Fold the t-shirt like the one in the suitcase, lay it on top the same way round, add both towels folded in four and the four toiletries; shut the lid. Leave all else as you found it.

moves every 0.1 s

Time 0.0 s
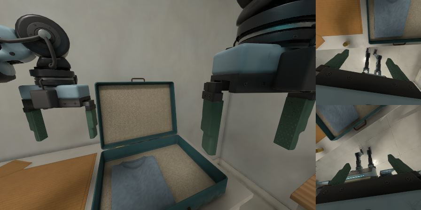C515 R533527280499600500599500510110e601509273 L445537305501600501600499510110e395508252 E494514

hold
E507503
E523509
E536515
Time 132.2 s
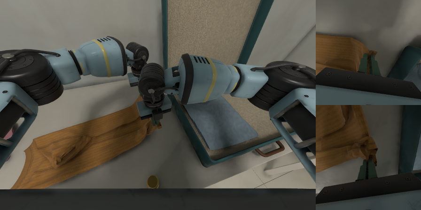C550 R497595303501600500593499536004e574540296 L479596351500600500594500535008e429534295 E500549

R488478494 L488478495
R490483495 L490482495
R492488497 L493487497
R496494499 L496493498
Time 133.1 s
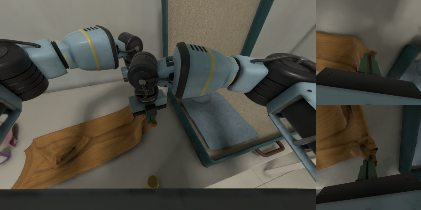C550 R493589301501600499593499536004e569535297 L475588349500600500594500535008e423529293 E500549

R500500500
hold
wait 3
R500494495 L498495500
R499489490500500501500 L496489500
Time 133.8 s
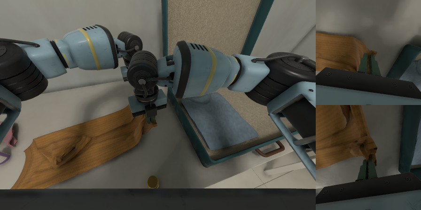C550 R493587300501600500593500536004e569535296 L475587349500600500594500535008e423528293 E500549

R499486488 L495486499501499500500
R499487489 L495487499
R500492494500499500500 L497492500
R500498498
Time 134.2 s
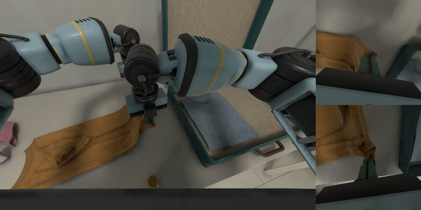C550 R492583297500600500593500536004e570532296 L473583349500600500593500536008e421526292 E500549

R500500500500500500500
hold
hold
B499502500
B498505500
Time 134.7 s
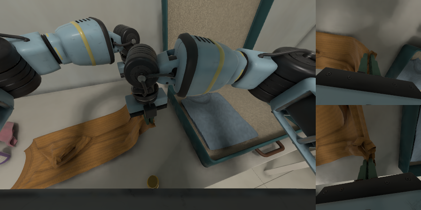C550 R492583297500600500593500536004e570532296 L473583349500600500593500536008e421526292 E500549

B497509500
B495512500
B493516500
B491520500
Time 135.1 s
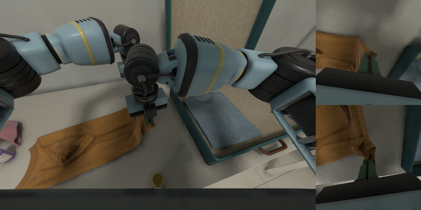C550 R492583297500600500593500536004e570532296 L473583349500600500593500536008e421526292 E500549

B490524500
B489526501
B488529501
B487532500
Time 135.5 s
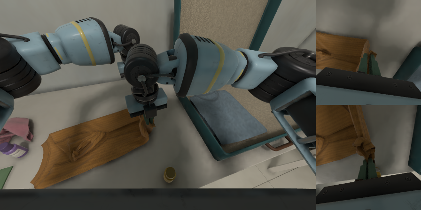C550 R492583297500600500593500536004e570532296 L473583349500600500593500536008e421526292 E500549

B486534500
B485535500
B484537501
B484538500
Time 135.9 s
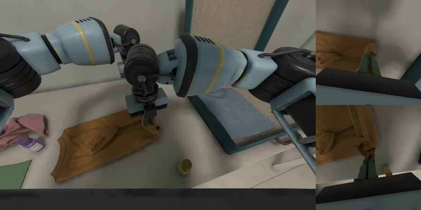C550 R492583297500600500593500536004e570532296 L473583349500600500593500536008e421526292 E500549

B484538500
B484539500
B483539501
B484538501
